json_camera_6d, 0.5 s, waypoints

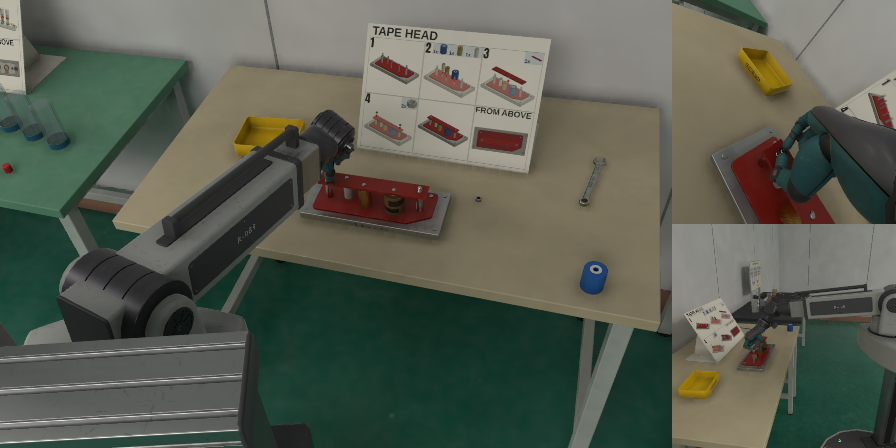R -16 -107 1475, 10 71 70, -12 -69 71, 0, tips 18 36 104, 19 58 103, 7 33 70, -8 29 64, -17 31 57. Base. Camera 1058, -10 -70 -71
{"arm": {"position": [-0.016, -0.107, 1.475], "rotation": [-0.988, 0.154, -0.018, -0.121, -0.692, 0.712], "gripper": 0.000, "thumb": [0.018, 0.036, 0.104], "index": [0.019, 0.058, 0.103], "middle": [0.007, 0.033, 0.070], "ring": [-0.008, 0.029, 0.064], "little": [-0.017, 0.031, 0.057]}, "base": [0.000, 0.000, 0.000]}

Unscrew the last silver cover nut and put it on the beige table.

{"arm": {"position": [-0.018, -0.108, 1.478], "rotation": [-0.280, 0.698, -0.659, -0.956, -0.139, 0.259], "gripper": 0.000, "thumb": [0.018, 0.041, 0.100], "index": [0.020, 0.052, 0.101], "middle": [0.007, 0.033, 0.070], "ring": [-0.009, 0.029, 0.064], "little": [-0.016, 0.031, 0.057]}, "base": [0.000, 0.000, 0.000]}
